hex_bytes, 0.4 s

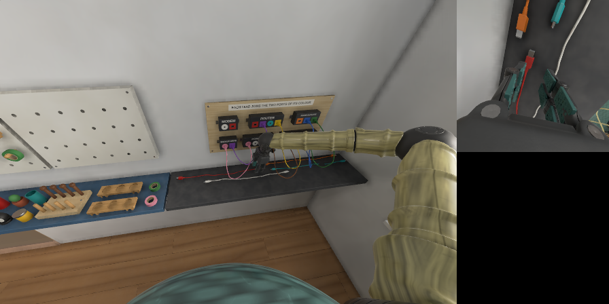R 177 664 641, -4 98 20, 18 20 -96, 37. Base. Camera 1432, 0 65 76, 100 0 0

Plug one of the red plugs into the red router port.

7FC74E931800800800C99800800800
